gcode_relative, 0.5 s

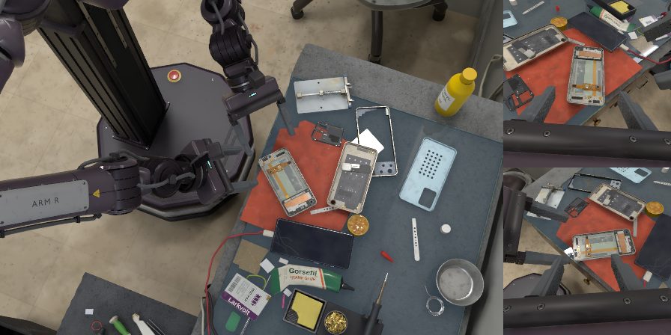R 365 -219 110, 50 51 -70, 71 -70 0, 66. L 386 -129 60, 58 -54 -61, -68 -74 0, 88. Camera 532 -505 1083, -15 28 -95, 93 36 -4

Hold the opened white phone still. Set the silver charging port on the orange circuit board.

T1 G91 G1 X-0.5 Y-0.7 Z0.4 A0.0 B0.0 C0.0 S69.8
T2 G91 G1 X-25.4 Y23.9 Z31.8 A0.0 B0.0 C0.0 S99.7
